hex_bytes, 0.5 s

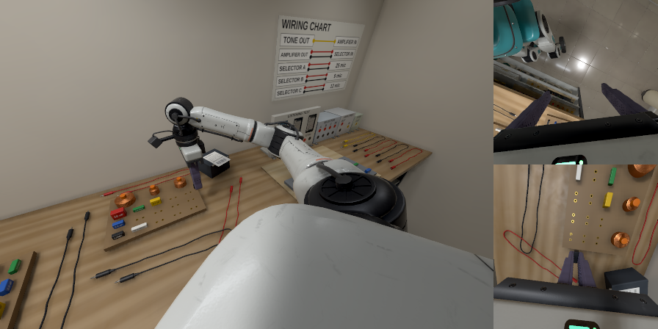R -176 393 444, 1 100 0, -49 0 87, 11. L -324 213 -299, 0 100 0, -43 0 -90, 128. Base. Head -64 35. Camera 1355, 0 57 82, 100 0 0

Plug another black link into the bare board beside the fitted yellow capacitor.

D338EB8FF802812803FFF800800800800800800000800800800800800
